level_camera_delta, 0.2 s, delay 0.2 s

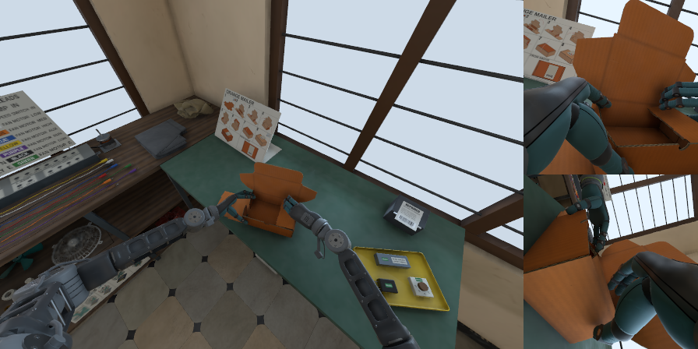R 135 652 368, -7 63 78, -84 -46 29, 58, tips 15 10 124, 21 83 126, 4 83 125, -13 83 122. L -55 666 371, 83 55 -3, -23 30 -92, 96, tips 15 9 124, 21 -101 126, 9 -108 124, -14 -105 121. Base. Camera 725, 0 76 65, 100 0 0

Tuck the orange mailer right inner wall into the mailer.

R501500499500500500499t500501500i500500500m500500500r500500500 L501505497497500500500t500508497i500491496m495498499r502494499 B500500500
